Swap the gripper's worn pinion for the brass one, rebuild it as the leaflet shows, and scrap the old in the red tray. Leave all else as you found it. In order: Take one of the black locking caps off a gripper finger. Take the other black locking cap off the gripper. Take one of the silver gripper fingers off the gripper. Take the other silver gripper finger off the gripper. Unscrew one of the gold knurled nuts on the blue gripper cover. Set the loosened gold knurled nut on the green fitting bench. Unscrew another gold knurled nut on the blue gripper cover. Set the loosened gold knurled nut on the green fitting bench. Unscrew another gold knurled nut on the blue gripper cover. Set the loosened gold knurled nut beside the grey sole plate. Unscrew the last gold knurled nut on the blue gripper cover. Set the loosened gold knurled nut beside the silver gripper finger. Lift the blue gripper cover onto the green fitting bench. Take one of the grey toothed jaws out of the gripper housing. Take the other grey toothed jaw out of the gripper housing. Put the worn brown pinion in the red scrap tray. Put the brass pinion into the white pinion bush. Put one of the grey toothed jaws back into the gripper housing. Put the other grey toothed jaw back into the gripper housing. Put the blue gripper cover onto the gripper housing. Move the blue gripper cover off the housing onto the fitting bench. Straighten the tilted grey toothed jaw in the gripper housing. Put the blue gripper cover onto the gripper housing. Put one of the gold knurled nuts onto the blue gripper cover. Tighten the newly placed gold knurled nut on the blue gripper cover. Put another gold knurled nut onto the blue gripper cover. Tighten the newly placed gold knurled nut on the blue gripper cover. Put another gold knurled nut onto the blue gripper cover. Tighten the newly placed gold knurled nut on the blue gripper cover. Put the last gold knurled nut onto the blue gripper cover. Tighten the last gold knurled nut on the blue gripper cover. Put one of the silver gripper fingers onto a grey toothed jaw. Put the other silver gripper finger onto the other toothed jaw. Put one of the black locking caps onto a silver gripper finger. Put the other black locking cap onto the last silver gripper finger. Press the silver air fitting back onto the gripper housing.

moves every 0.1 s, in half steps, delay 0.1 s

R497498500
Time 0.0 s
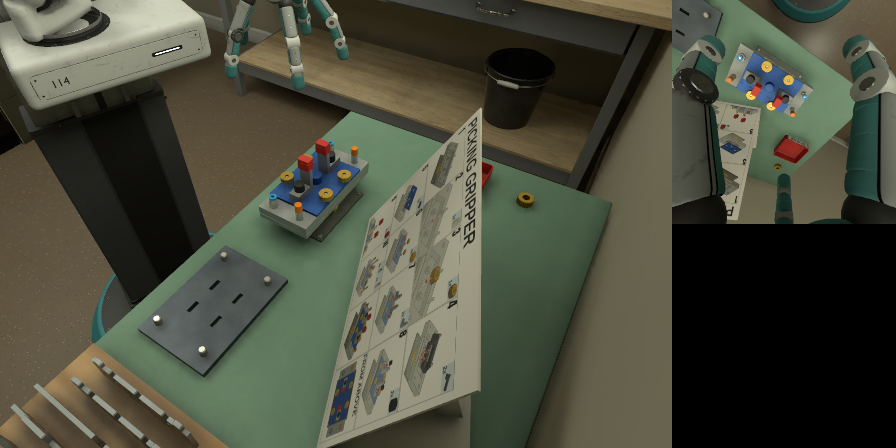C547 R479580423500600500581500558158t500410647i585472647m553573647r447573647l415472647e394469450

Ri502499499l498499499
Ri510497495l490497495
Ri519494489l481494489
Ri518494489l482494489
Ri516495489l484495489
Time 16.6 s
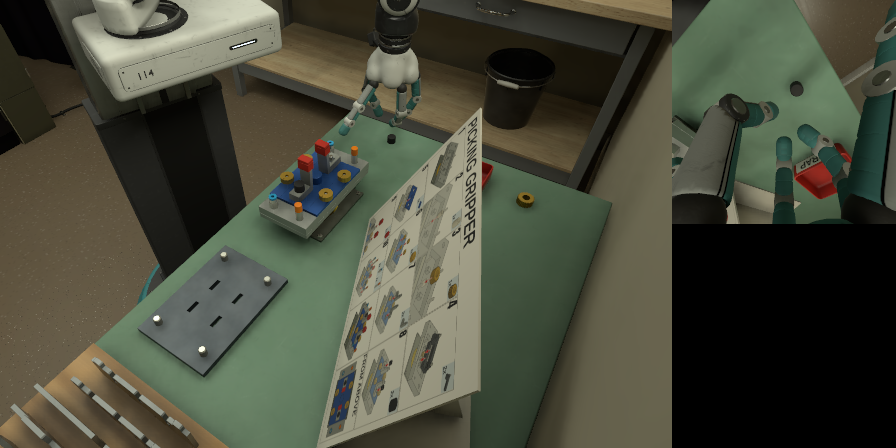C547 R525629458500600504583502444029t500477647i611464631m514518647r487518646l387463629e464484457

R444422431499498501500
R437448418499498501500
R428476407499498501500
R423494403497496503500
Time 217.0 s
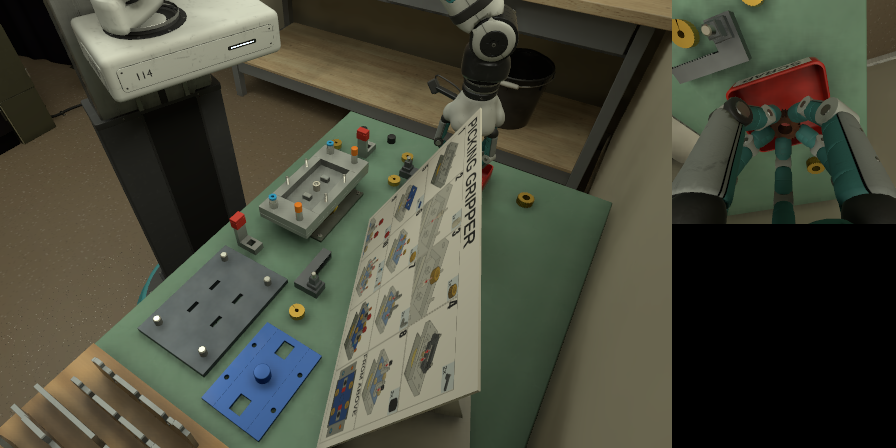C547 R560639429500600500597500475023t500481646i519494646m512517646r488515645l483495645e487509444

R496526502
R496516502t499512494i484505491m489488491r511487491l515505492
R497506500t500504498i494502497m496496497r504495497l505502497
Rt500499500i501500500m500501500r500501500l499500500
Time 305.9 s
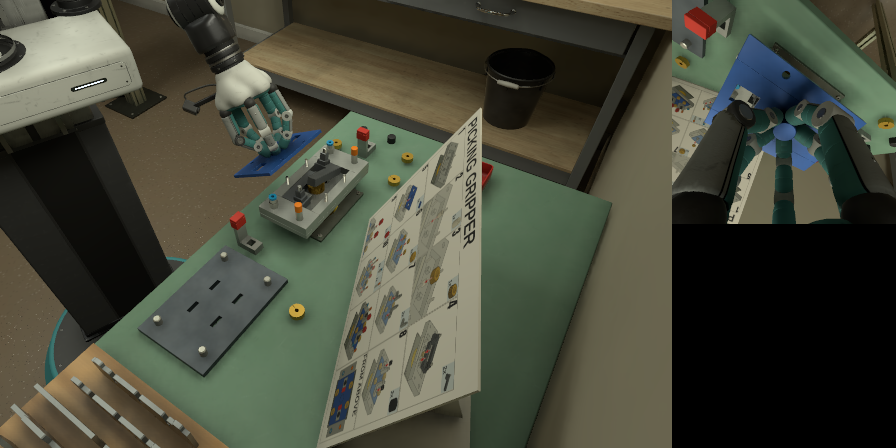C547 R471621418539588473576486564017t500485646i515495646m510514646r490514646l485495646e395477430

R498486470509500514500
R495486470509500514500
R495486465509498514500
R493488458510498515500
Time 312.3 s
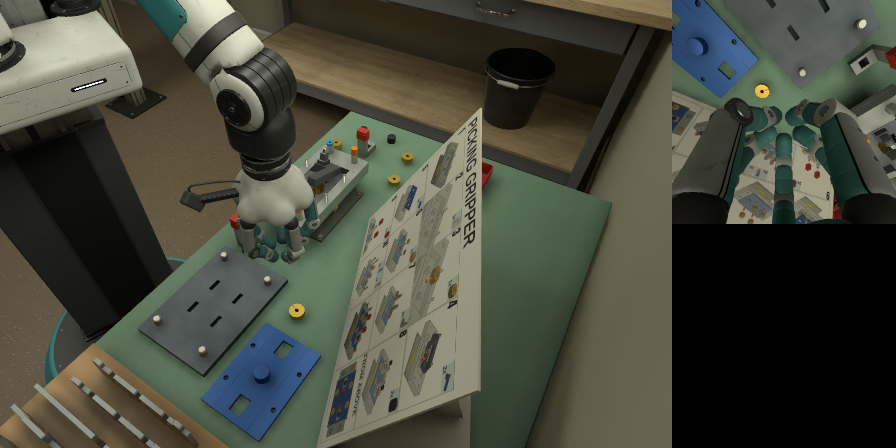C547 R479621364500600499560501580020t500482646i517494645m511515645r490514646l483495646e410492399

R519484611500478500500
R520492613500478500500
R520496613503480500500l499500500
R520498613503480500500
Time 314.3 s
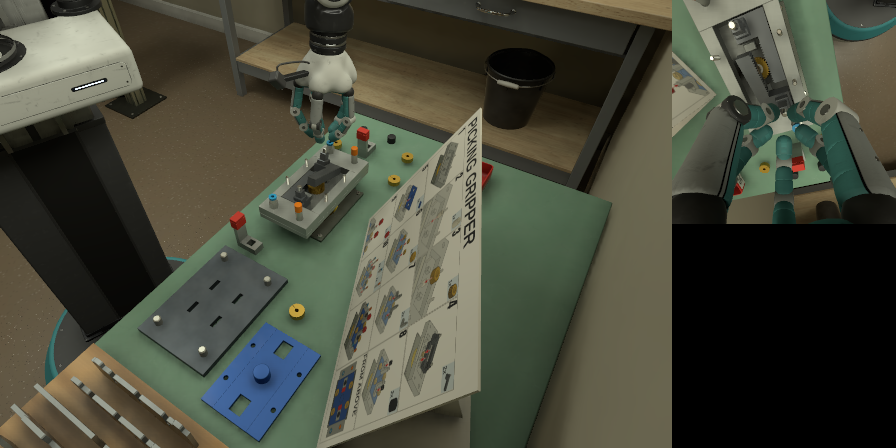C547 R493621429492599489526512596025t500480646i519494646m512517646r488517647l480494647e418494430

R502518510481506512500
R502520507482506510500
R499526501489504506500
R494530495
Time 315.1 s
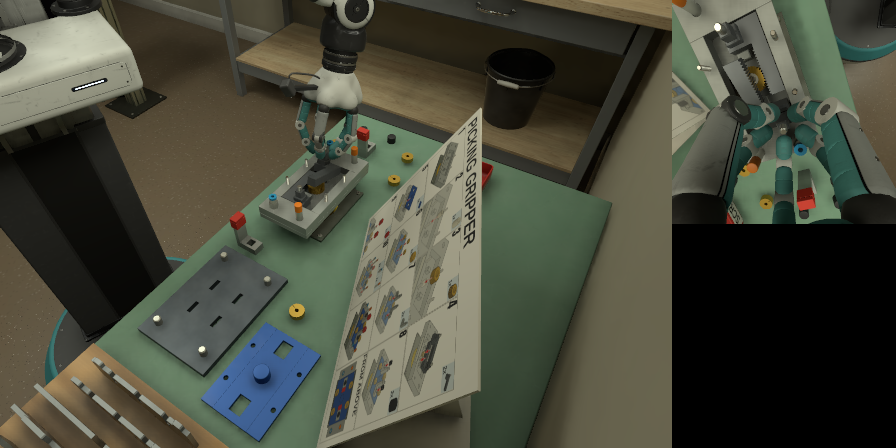C547 R493631429482595474529530591025t500480646i519494646m512517646r488517647l480494647e427505435

R497504497t500505500i496502500m498496500r503496500l505501500
R497500500
Rt500505500i496501500m497496500r503495500l505502500
R497498500t500505500i496501500m497496500r503495500l505502500
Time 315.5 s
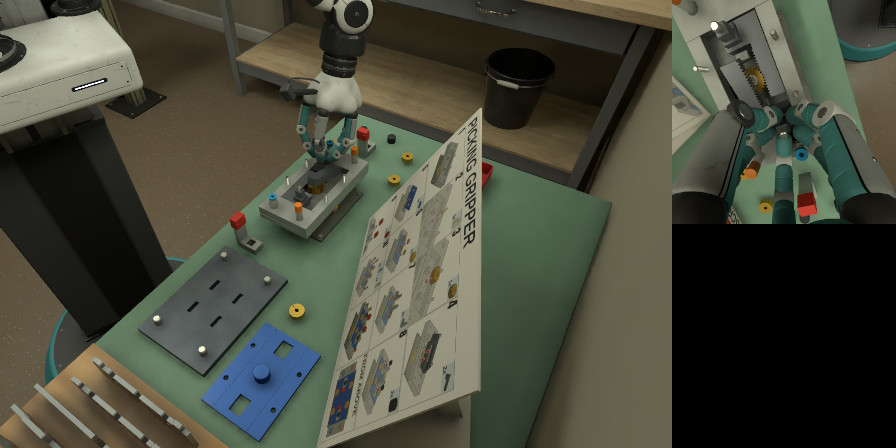C547 R493633429482595474529530591017t500484647i516495646m510514647r490514647l484495647e428506435

Rt500505500i496501500m497496500r503495500l505502500
Rt500505500i496501500m497496500r504495499l506502499
Rt500501500i499500500m499499500r502498499l502501499
Rt500510494i487504492m491488491r510487490l515505491
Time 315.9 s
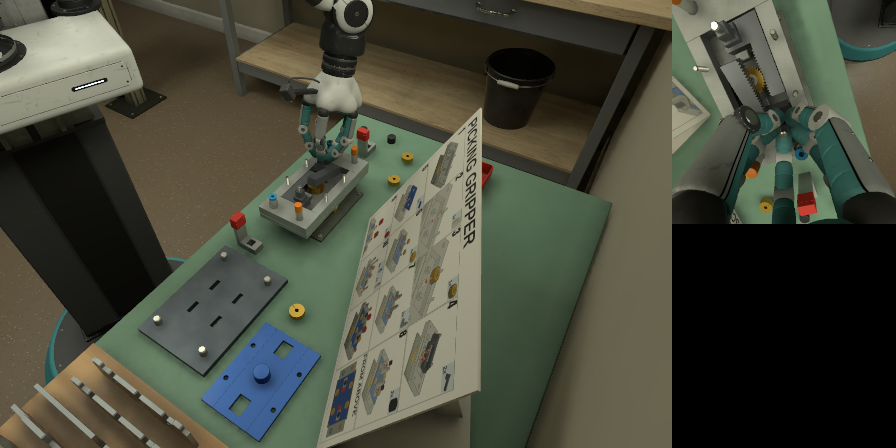C547 R493633429482595474529530591011t500488648i513496647m509511648r492511648l487496648e428506435

Rt500519486i474508480m483477479r517476478l527509479
Rt500526480i467511471m479471470r522470469l535511469
Rt500525481i468510473m479473472r520471470l534511470
Rt500524482i470509474r519471471
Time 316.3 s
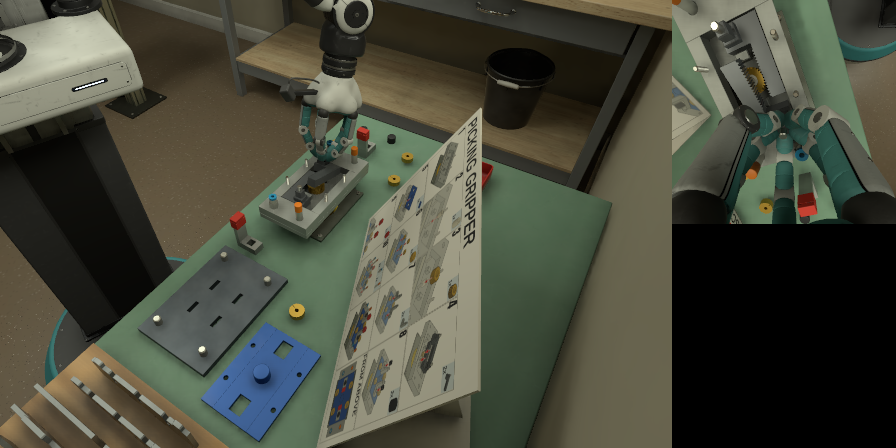C547 R493633429482595474529530591006t500489646i511497645m508508646r494510646l489497646e428506435

Ri470509475m479475474l533510471
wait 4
R496496502i470508475m478476474r518470471l534510471
hold
hold
hold
R497490500
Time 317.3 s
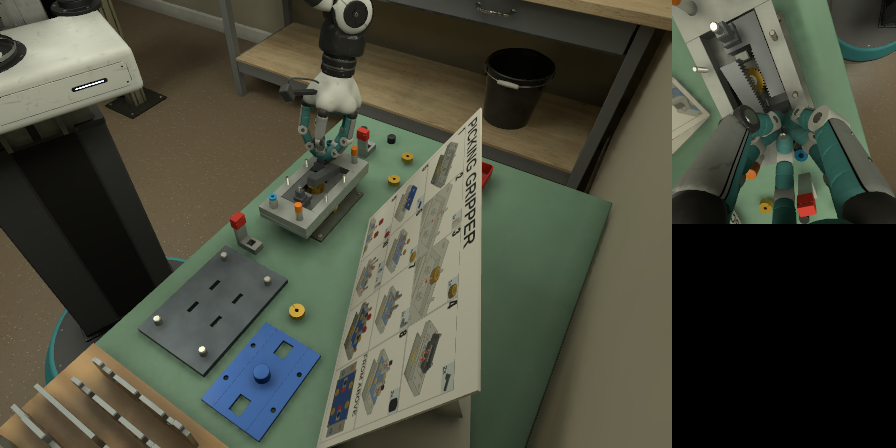C547 R493633429482595474529530591006t500489646i511497645m508508646r494510646l489497646e428506435

R497482500
R499478499
R498476496501500499500
R500480494507500496500
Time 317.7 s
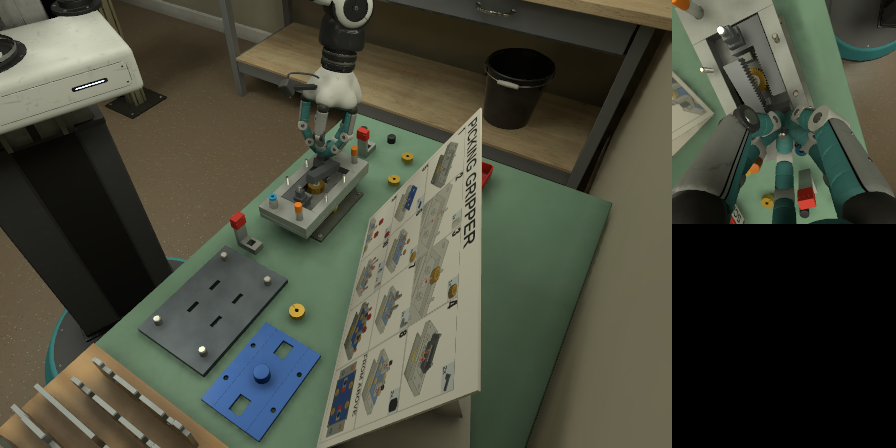C547 R493630429482595475529530591006t500489646i511497645m508508645r494510646l489497646e427504435

R501484490511502494500m477477474l534509470
R504486490515502492500
R503488491515502492500
R503488491515502492500i470507476r518470471
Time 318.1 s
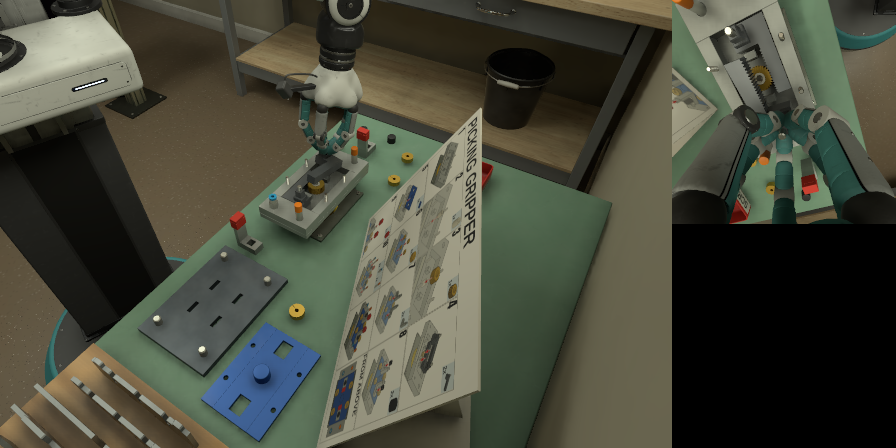C547 R494627427486598484532519593006t500489646i511497645m507508645r493509646l489496646e424501431

R502488489515502492500
R502488489514502494500
R503488491513502493500
R501488493513500493500i471506477m478478475l534511470
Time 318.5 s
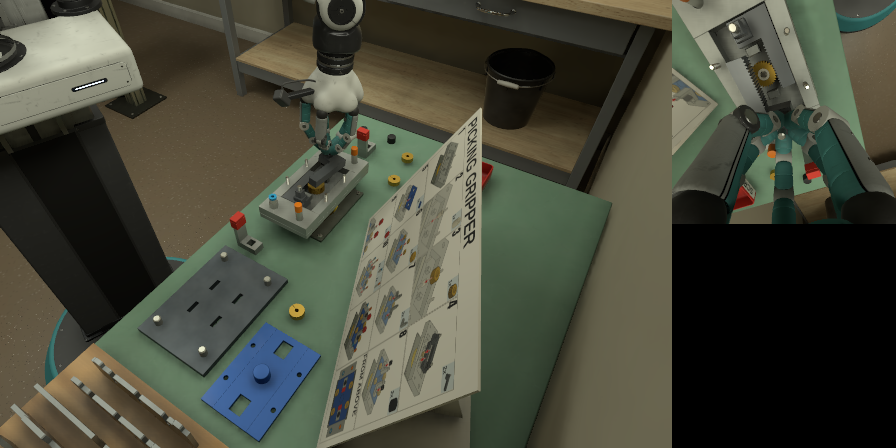C547 R495625425491600496534507594006t500489646i510497645m507508645r493509646l488496647e422498427

R501490493511500494500
hold
hold
hold
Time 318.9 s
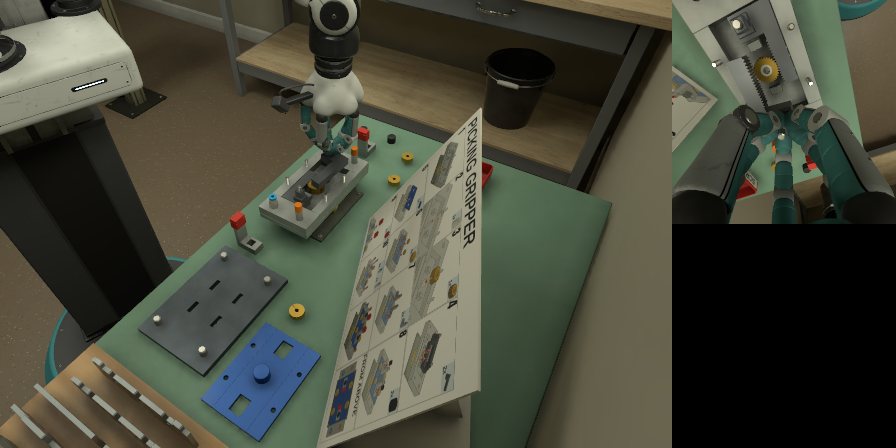C547 R496625424494600502534500594006t500489646i510497645m507508645r493509646l488496647e421496424

hold
R496506502497492497500
R494516503494484495500
R494518503494488497500i471505477m478479476l535511469
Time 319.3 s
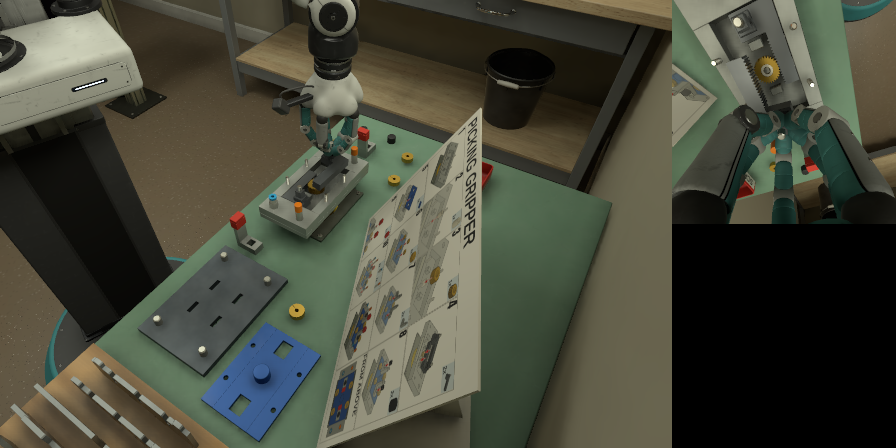C547 R496626424496600501530500595006t500489646i510497645m507508645r493509646l488496647e421497424

R496514502
R497508500499500499500
R499502499
R499498499
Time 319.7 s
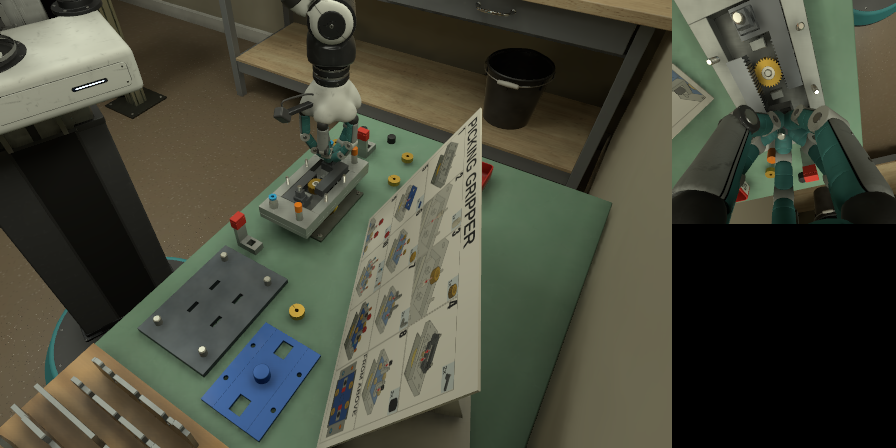C547 R496630424497600499527502596006t500489646i510497645m507508645r493509646l488496647e422498425

R499498499
R500498500498500496500
R499500501496500493500i471504478m478479477r519470471l535512469
R494500503494498492500
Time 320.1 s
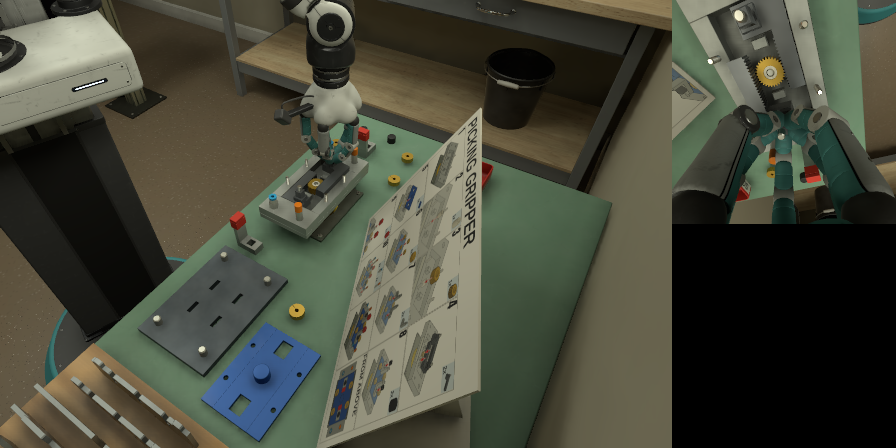C547 R496630424498600498527502596006t500489646i510497645m507508645r493509646l488496647e422498425

R494502503494500492500
R493504502496500493500
R494504500496500496500
R496500502
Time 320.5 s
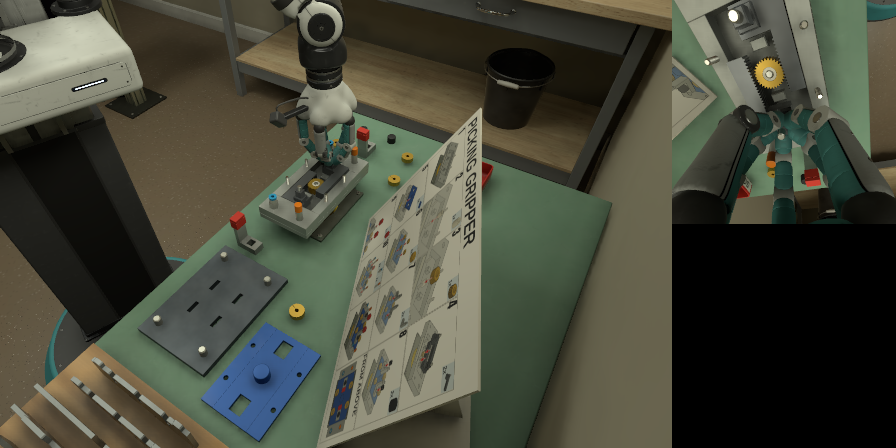C547 R496632424504600495526504596006t500489646i510497645m507508645r493509646l488496647e421497426

Rt500525482i472504479m478480478l535512468
hold
R497496500
R497498500
R497502500
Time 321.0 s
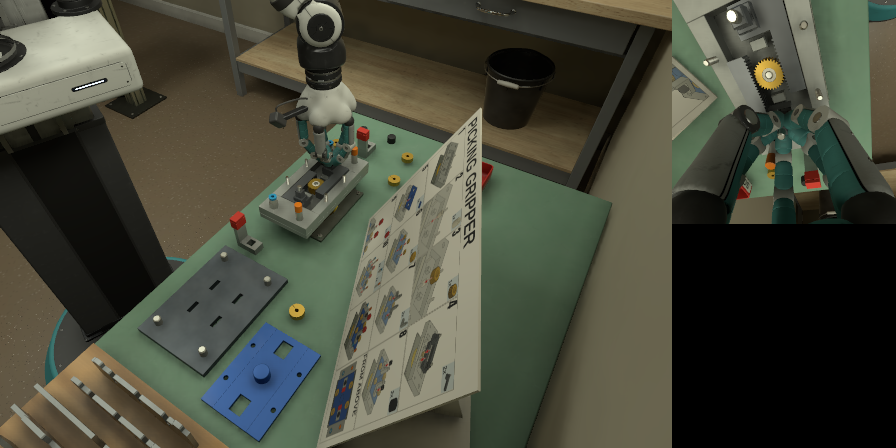C547 R496632424504600494527505596006t500489646i510497645m507508645r493509646l488496647e421497427

R496508502t500519487i478504485m485484485r515476479l528510477
R496506502t500507496i492501496m494495496r505491494l511504494
Rt500499500i501500500m500501500r500500501l499500500
Rr500501500
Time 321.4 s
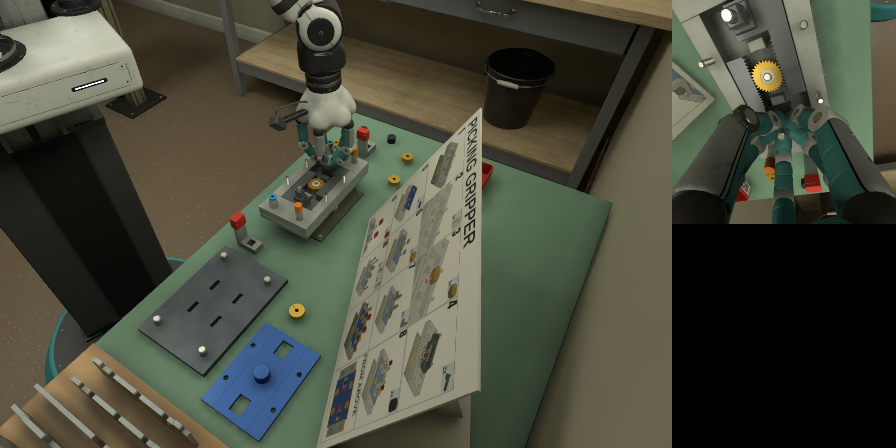C547 R496634425504600494527505596008t500488646i511497645m507509646r492510647l488496647e422498427

Rt500500499m500500499r500500499
Rt500500499i500500499m500500499r500500499l500500499
Rt500498499i502499499m501502499r498502499l498499499
Rt500493500i507497500m504506500r496506499l494498499
R497498500501500499500t500492500i509497501m504506501r495506499l493498499
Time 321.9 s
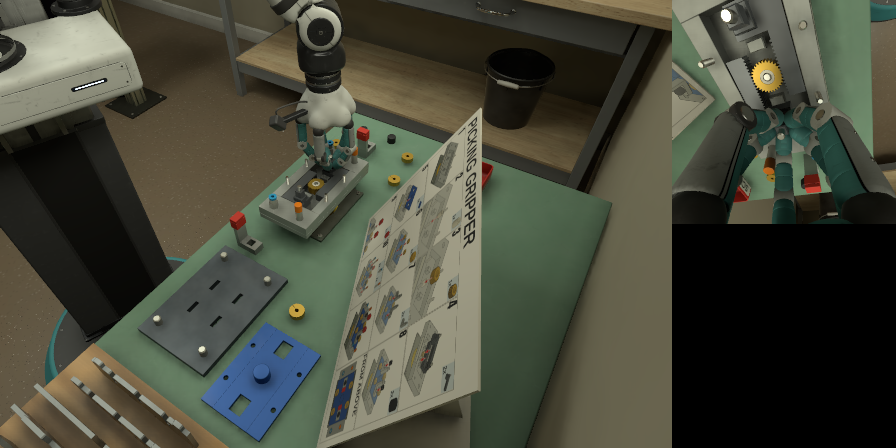C547 R495634425504600494527505596013t500486646i513496645m509511645r491512647l485495647e422498427

Rt500495501i506498502r497504500l496499500
Rm501502501
Ri500500501r500500501
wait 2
R497484500
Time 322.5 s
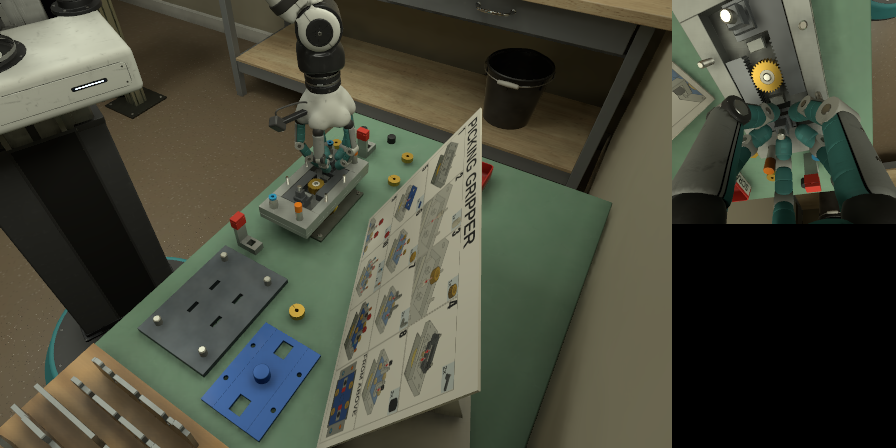C547 R495634425504600494527504596025t500479647i520494647m512516646r487517647l480493646e422497427

R497468494t500498500i502499500m501502500r499501500l499500500
R489462468t500497500i503499500m502503500r499502500l498499500
R482462437501500501500
R476468406r499502500
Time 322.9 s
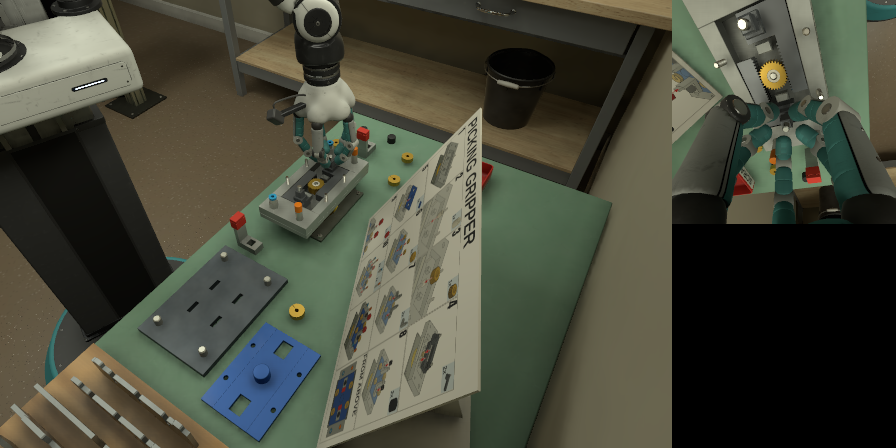C547 R495629422504600494527504596027t500478647i521493646m513517646r487517647l480493646e419494425

R471476388501500501500l499500500
R469478381501500501500
R468480382501500501500
R468484382501500501500
